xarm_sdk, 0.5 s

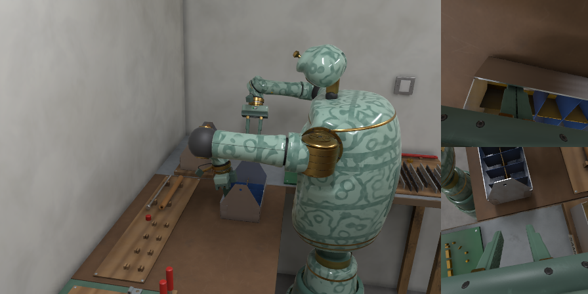R 402 -314 191, -9 47 -88, 99 17 -1, 38. L 387 22 43, -21 -4 -98, 16 -99 0, 0. Base. Camera -59 1295 786, 33 -87 -37, -93 -36 1
right.set_servo_cartesian([402.2, -314.0, 191.4, -179.5, -28.4, 99.5])
right.set_gripper_position(297)
left.set_servo_cartesian([386.8, 22.0, 42.8, 179.8, 12.3, 9.4])
left.set_gripper_position(1)
base.move(0.0, 0.0, 0.0)

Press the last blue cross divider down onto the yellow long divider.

right.set_servo_cartesian([402.7, -314.1, 191.1, -179.4, -28.4, 99.5])
left.set_servo_cartesian([391.5, 22.5, 40.4, 179.8, 11.9, 9.5])
base.move(0.1, -0.1, 0.0)
